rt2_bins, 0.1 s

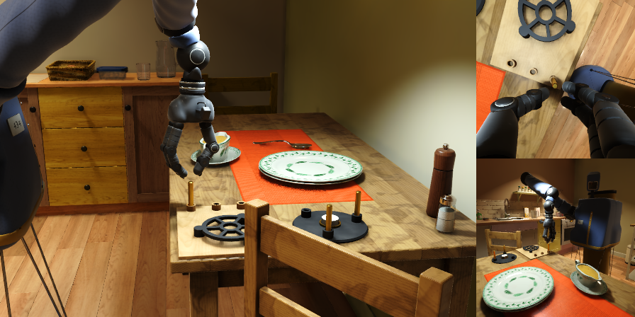R 542 -76 865, -6 -8 -100, -96 -26 8, 21, tips 0 -22 176, 15 21 178, -15 21 178. Base. Camera 430 -1298 1254, 18 94 -29, 98 -18 1

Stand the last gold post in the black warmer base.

0 128 128 123 128 128 128 221 128 128 128 128 128 128 128 128 128 128 128 128
